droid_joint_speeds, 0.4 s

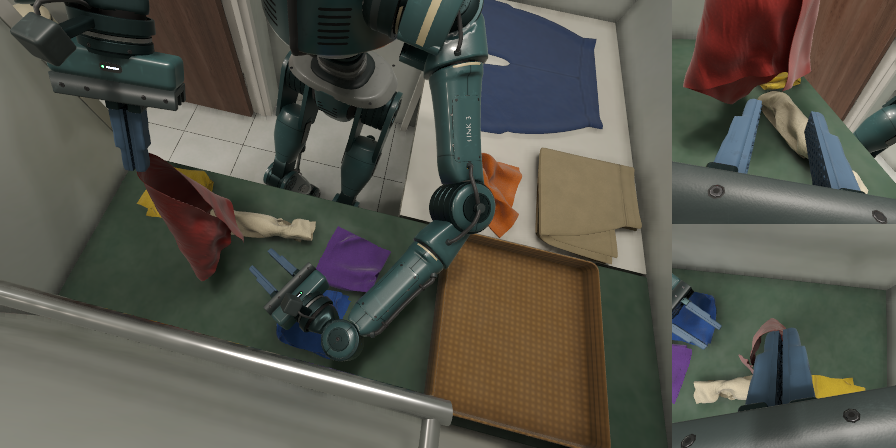R joints 98 18 -67 101 68 -100 43, 501 -10 1196, 58 12 -81, 48 -85 22, 2. L joints 56 36 -64 58 142 -84 -99, 504 127 941, -25 -94 -24, -97 26 1, 36. Torso joints 419. Base. Camera 575 290 1530, -33 -13 -93, -48 88 5

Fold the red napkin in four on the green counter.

[0.00, 0.00, 0.00, 0.00, 0.00, 0.00, 0.00, 1.00, 0.00, -0.02, 0.00, 0.01, -0.01, 0.02, 0.01, 0.70, 0.000, 0.000, 0.000, 0.000]
